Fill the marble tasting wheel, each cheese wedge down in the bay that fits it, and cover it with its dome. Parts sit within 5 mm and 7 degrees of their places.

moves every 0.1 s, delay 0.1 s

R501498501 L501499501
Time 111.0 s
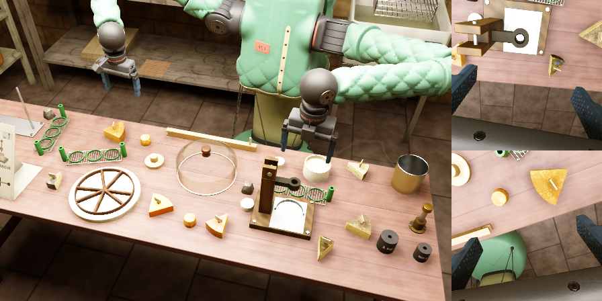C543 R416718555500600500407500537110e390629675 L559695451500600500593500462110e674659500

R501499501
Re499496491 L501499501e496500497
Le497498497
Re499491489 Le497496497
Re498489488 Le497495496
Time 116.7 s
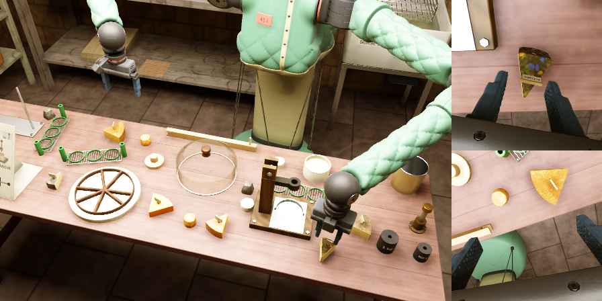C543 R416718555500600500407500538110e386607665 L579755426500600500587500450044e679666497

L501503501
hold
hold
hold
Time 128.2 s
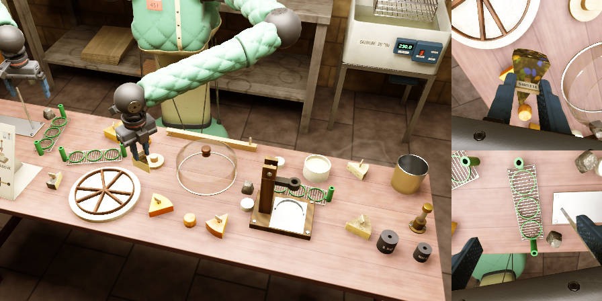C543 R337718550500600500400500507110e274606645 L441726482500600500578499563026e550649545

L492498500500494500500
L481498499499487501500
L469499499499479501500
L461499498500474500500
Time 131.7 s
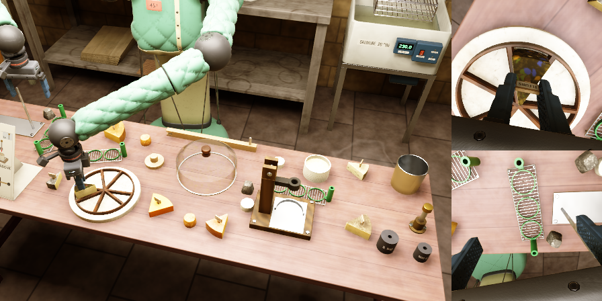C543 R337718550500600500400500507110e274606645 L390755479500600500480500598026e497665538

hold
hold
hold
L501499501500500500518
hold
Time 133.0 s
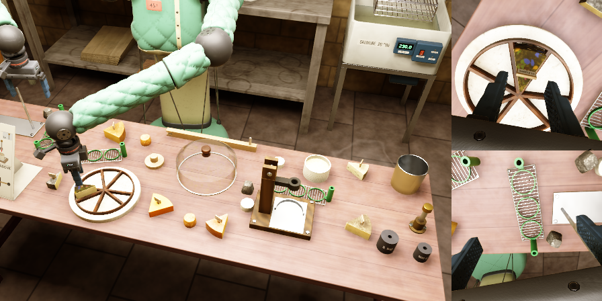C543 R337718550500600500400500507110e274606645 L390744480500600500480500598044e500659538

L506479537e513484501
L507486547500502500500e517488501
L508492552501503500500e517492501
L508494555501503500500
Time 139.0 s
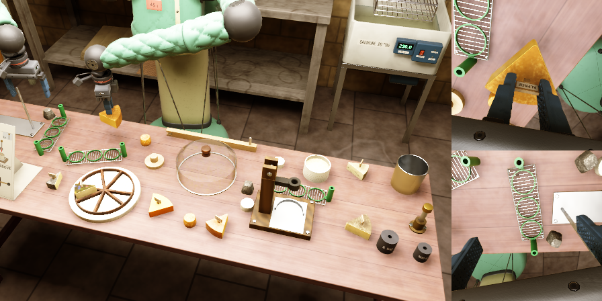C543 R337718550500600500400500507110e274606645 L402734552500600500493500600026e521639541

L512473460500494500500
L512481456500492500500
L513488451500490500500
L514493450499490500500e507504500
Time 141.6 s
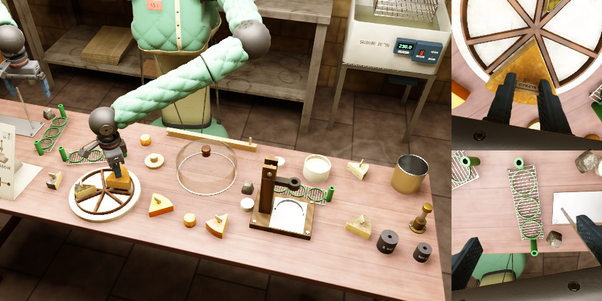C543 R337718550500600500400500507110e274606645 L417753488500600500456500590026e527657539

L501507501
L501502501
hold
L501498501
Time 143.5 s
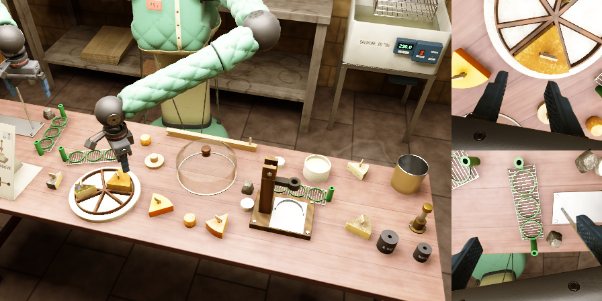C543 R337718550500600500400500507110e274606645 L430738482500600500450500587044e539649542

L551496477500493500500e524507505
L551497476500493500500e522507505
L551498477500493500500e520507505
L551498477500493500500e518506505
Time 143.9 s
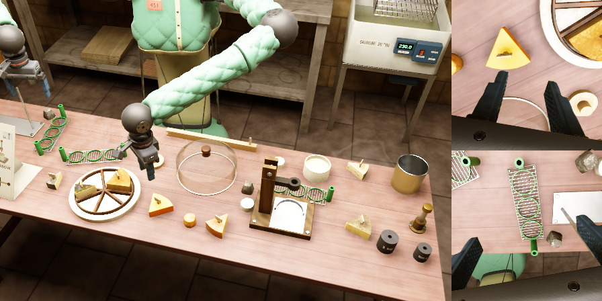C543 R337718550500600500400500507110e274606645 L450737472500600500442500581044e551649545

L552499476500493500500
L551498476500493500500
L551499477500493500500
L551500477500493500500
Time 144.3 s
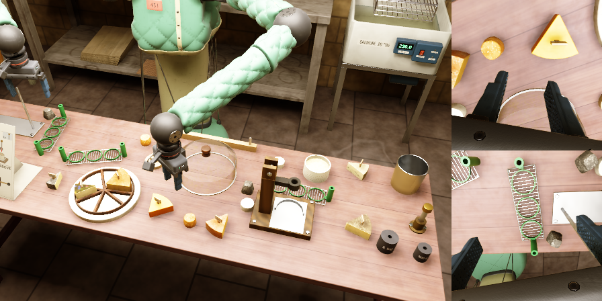C543 R337718550500600500400500507110e274607645 L471737462500600500434500575044e561651549

L551502477499493500500
L547504479499494500500
L542507482500494500500e502510500
L535510485500495500500
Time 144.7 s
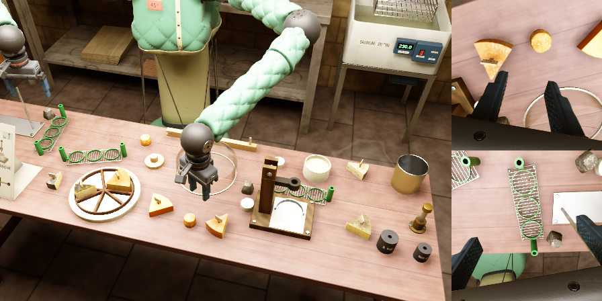C543 R337718550500600500400500507110e274607645 L491739452499600500427500568044e567654551

L526511489500496499500
L516513493
L509511497
L504507500
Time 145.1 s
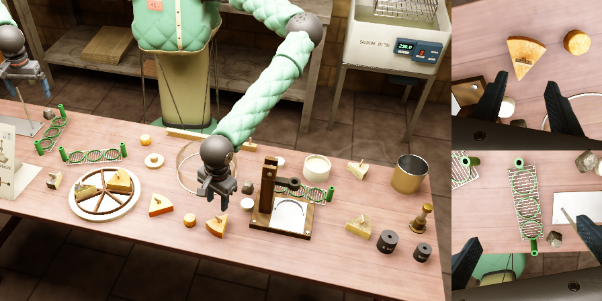C543 R337718550500600500400500507110e274607645 L500744447500600500424500565044e568657551

hold
L500499501
hold
hold
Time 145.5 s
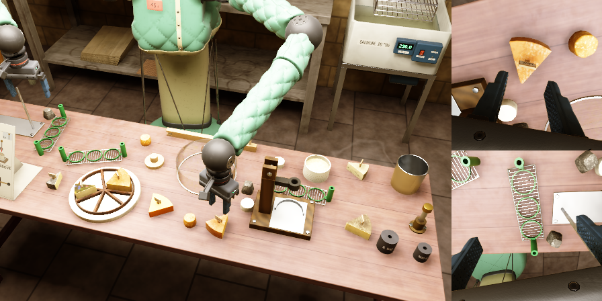C543 R337718550500600500400500507110e274607645 L501746447500600500424500565044e568657551

hold
L500511500
L500523500
L500532501
L501529500
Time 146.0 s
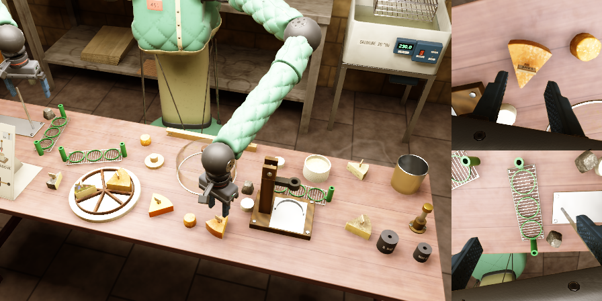C543 R337718550500600500400500507110e274607645 L500752447500600500424500565044e566661550

L501522501
L501513501
hold
hold
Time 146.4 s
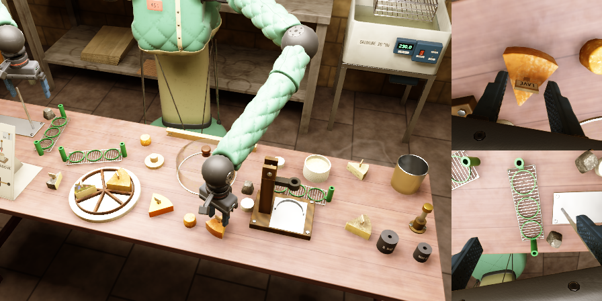C543 R337718550500600500400500507110e274607645 L500761447500600500424500565044e565665549

L501498501
hold
L501499501499500501497
hold
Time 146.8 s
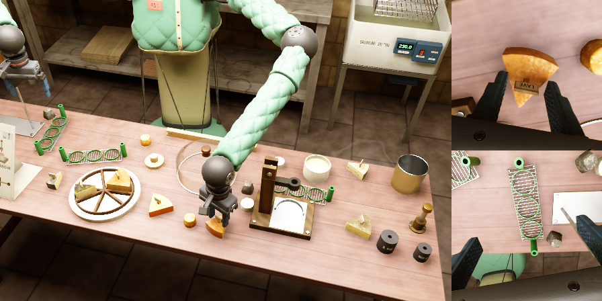C543 R337718550500600500400500507110e274607645 L500761447500600500424500565044e565665549

L501498501500500500500
L501498501500500500497
hold
L501499501500500500497
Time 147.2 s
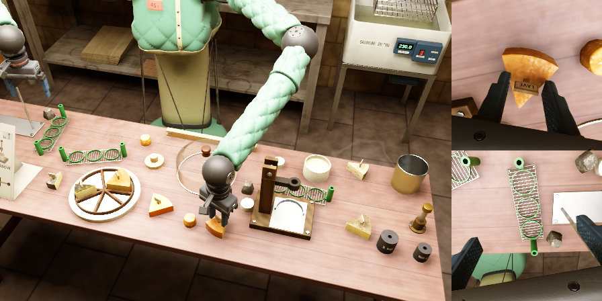C543 R337718550500600500400500507110e274607645 L500761447500600500424500565038e566665550

hold
L501499501500500500497
L501498501
L501498501500500500497
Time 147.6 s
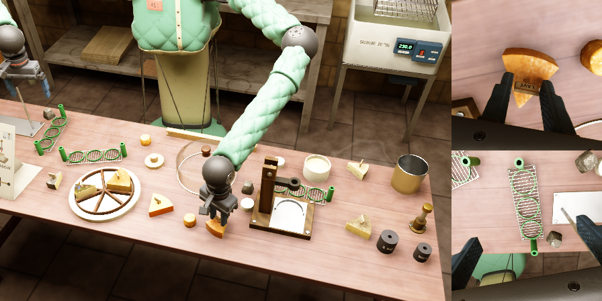C543 R337718550500600500400500507110e274607645 L500761447500600500424500565032e566665550

hold
L501499501500500500497
hold
L500499501500500500497
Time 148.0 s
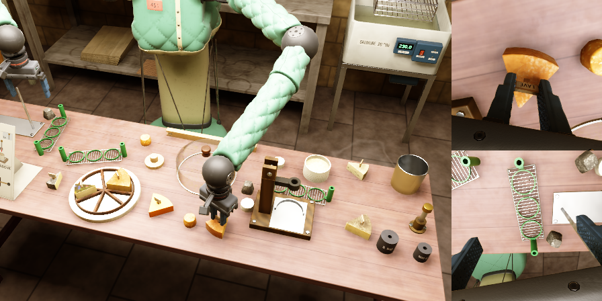C543 R337718550500600500400500507110e274607645 L500761447500600500424500565026e565665549

hold
hold
L501497501500500500496
L501490501500500500508
L501479501
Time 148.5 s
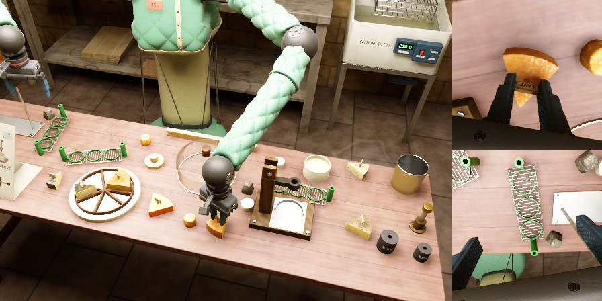C543 R337718550500600500400500507110e274607645 L500761447500600500424500565026e565665549

L501466501
L501457502e496483499
L497451502
L491452503
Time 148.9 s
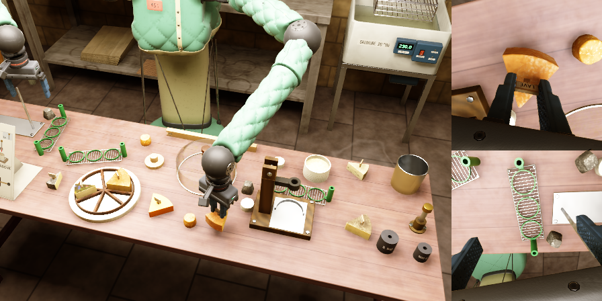C543 R337718550500600500400500507110e274607646 L500747447500600500424500565026e567656551

L481457505
L471464507500499500500
L461473509
L455480511500498500500
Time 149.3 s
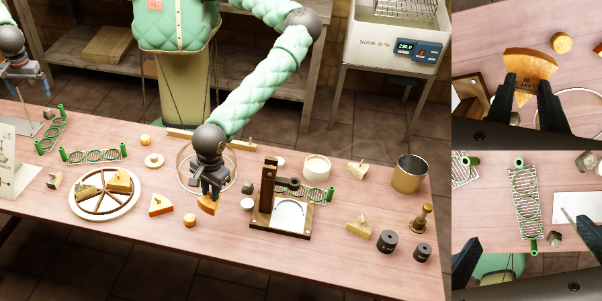C543 R337718550500600500400500507110e274607645 L491731449500600500423500564026e563649550

L451488512e466495487
L448492512500498501500
L446496513
L445498513500498500500
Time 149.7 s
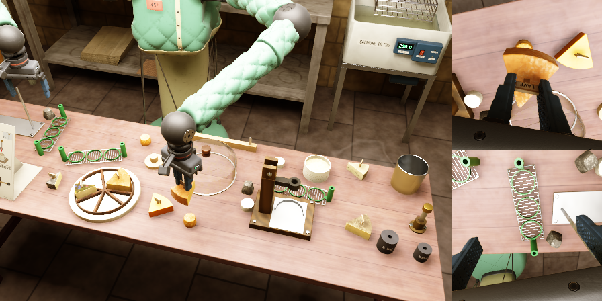C543 R337718550500600500400500507110e274607645 L470726454500600500422500562026e552646546

L446498513500498500500
L446498513
L446498513500499501500
L445498513500498501500e452504489
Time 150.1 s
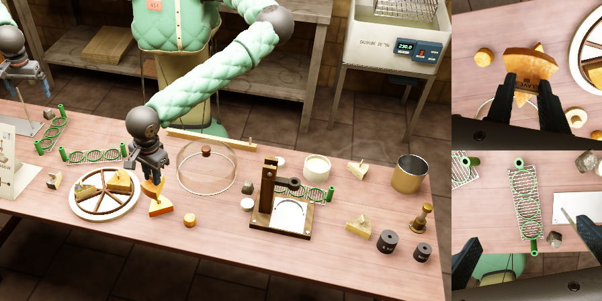C543 R337718550500600500400500507110e274606645 L447726459500600500421500561026e538646542

L445498513499498500500
L446498512499498500500
L446500513
L447503512500498500500
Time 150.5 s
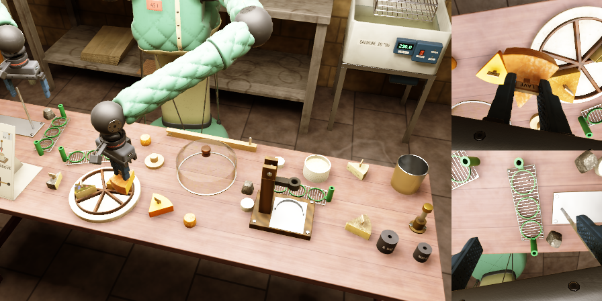C543 R337718550500600500400500507110e274606645 L424727464500600500419500558026e521646540

L449507512
L453512512500498500500
L461520510
L471526507
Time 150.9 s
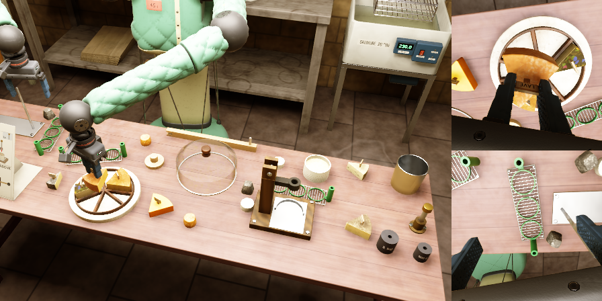C543 R337718550500600500400500507110e274606645 L403731468500600500417500556026e504650539

L484528504
L494527502499500501500
L500522502
L501515502
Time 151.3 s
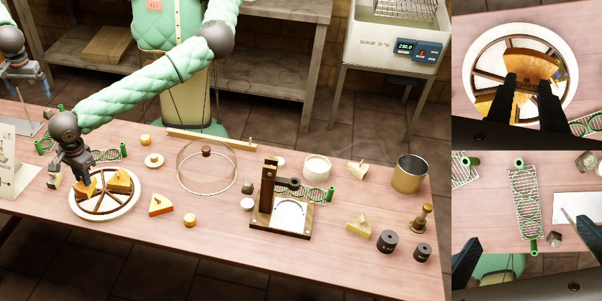C543 R337718550500600500400500507110e274606645 L397743469500600500417500556026e500657538

L501507501
hold
L501498501
hold
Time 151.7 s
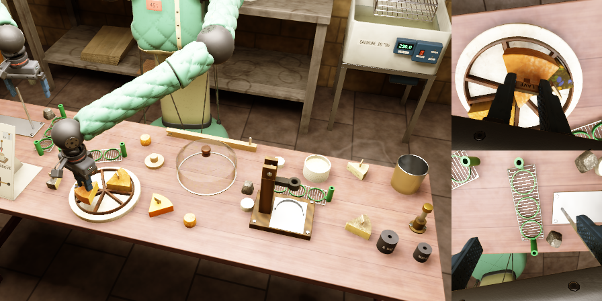C543 R337718550500600500400500507110e274606645 L396747469500600500417500556026e500659538

hold
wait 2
L502497501
hold
hold
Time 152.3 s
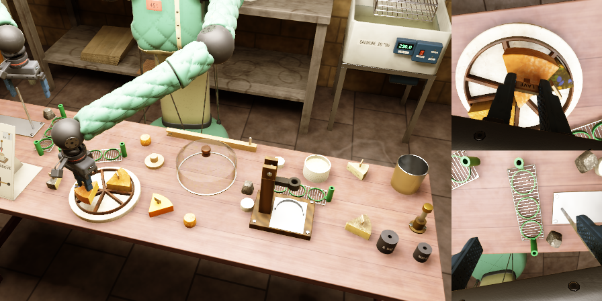C543 R337718550500600500400500507110e274606645 L397747469500600500417500556026e500659538

hold
L500506501e486510500
L500514501
L500518501
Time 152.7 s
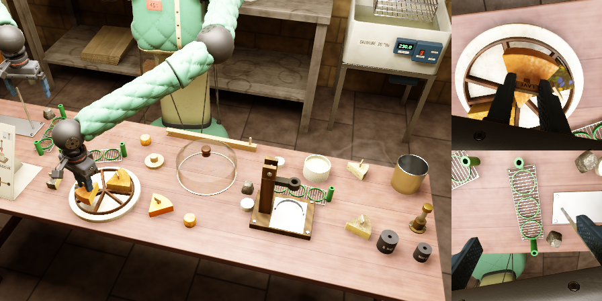C543 R337718550500600500400500507110e274606645 L396750470500600500417500556026e499660538

L501517500500500500500
L501513501
L501509501
hold
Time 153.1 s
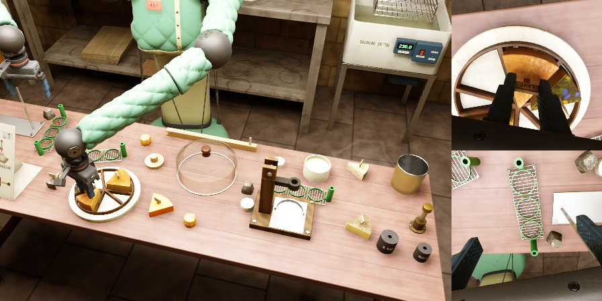C543 R337718550500600500400500507110e274606645 L396756469500600500417500556026e498663538

L501499501
hold
hold
L501499501500500500517
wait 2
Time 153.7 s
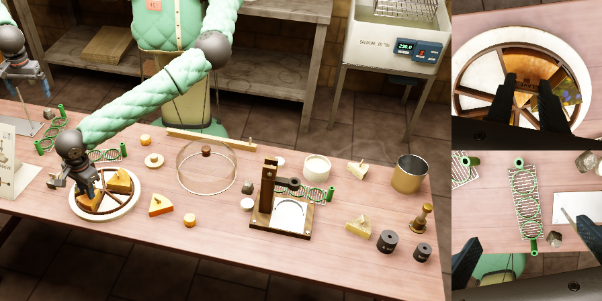C543 R337718550500600500400500507110e274606645 L396756469500600500417500556030e498664538

hold
L501493502
L501485502
L501474501
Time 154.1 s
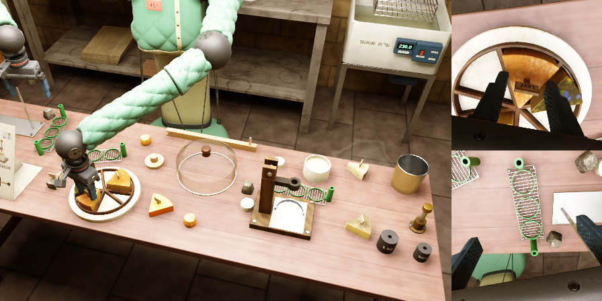C543 R337718550500600500400500507110e274606645 L396755470500600500417500556043e498662538

L501465501
L494462505500499500500
L483467513500496500500
L471477522500493500500
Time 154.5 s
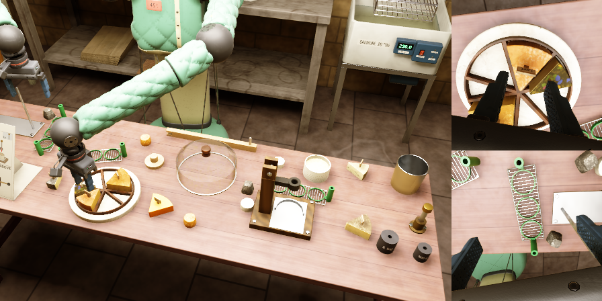C543 R337718550500600500400500507110e274606645 L394742471500600500417500555043e498655539

L463486527500491500500
L457492530500491500500
L455497532500490500500e457504506
L458501530500490500500e458506507
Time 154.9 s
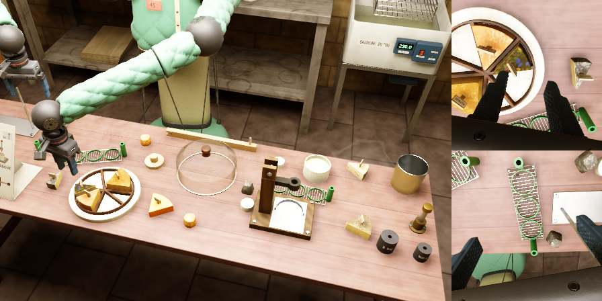C543 R337718550500600500400500507110e274606645 L378737482500600500411500545043e486652541

L461505529500491501500e460508507
L468510524500493501500e467513507
L476514519500494500500e471518506
L485516512500496500500e477521504
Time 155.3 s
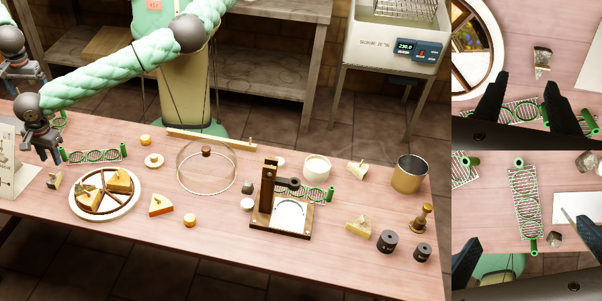C543 R337718550500600500400500507110e274606645 L363741492500600500406500534043e475653543

L492515507e482519503
L498511503
hold
hold
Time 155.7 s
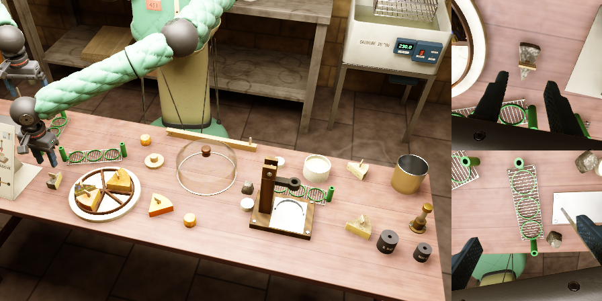C543 R337718550500600500400500507110e274606645 L360747494500600500405500531043e473656543

hold
hold
L501511500
L501523500
